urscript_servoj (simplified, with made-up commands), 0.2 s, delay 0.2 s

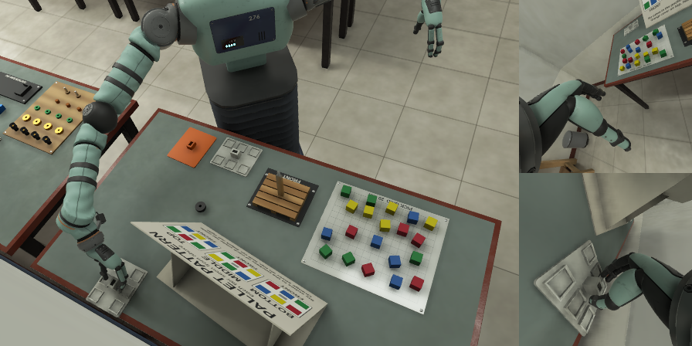R joints 53 58 -32 44 111 -51 -73, 663 -505 32, 39 -32 -86, 63 78 0, 38, tips 13 14 104, 18 64 105, 3 65 105. L joints -44 79 78 127 121 -91 46, 327 455 285, 0 0 -100, -100 0 0, 81, tips 13 10 103, 18 -89 104, 3 -90 105. Torso joints 205. Base. Camera 1103 -97 1008, -56 4 -83, 22 97 -11
right: servoj([0.9200, 1.0133, -0.5653, 0.7643, 1.9371, -0.8931, -1.2696])
right: rq_move(135)
right: set_thumb([0.013, 0.014, 0.104])
right: set_index([0.018, 0.064, 0.105])
right: set_middle([0.003, 0.065, 0.105])
left: servoj([-0.7675, 1.3735, 1.3573, 2.2126, 2.1129, -1.5899, 0.8031])
left: rq_move(0)
left: set_thumb([0.013, 0.010, 0.103])
left: set_index([0.018, -0.089, 0.104])
left: set_middle([0.003, -0.090, 0.105])
set_torso([0.205])
set_base([0.000, 0.000, 0.0000])

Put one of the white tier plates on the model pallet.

right: servoj([0.9198, 0.9909, -0.5576, 0.7319, 1.9377, -0.8850, -1.3021])
right: set_index([0.018, 0.065, 0.105])
set_base([0.000, 0.000, 0.0007])
